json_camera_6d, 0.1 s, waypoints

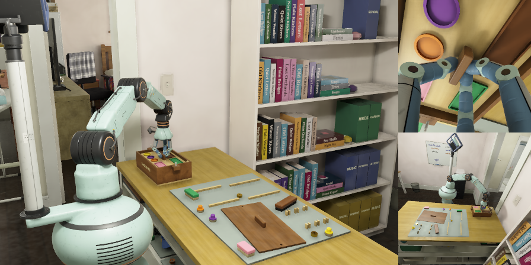R -178 115 2080, 0 96 28, 90 -12 41, 5, tips 0 -17 145, 7 4 143, -3 4 145. Base. Camera 1586, -1 -96 -28
{"arm": {"position": [-0.178, 0.115, 2.080], "rotation": [-0.429, -0.250, 0.868, 0.903, -0.121, 0.412], "gripper": 0.005, "thumb": [0.000, -0.017, 0.145], "index": [0.007, 0.004, 0.143], "middle": [-0.003, 0.004, 0.145]}, "base": [0.000, 0.000, 0.000]}

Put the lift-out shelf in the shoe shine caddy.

{"arm": {"position": [-0.178, 0.131, 2.084], "rotation": [-0.430, -0.253, 0.867, 0.903, -0.109, 0.416], "gripper": 0.016, "thumb": [0.000, 0.004, 0.133], "index": [-0.016, -0.010, 0.124], "middle": [0.021, -0.012, 0.122]}, "base": [0.000, 0.000, 0.000]}
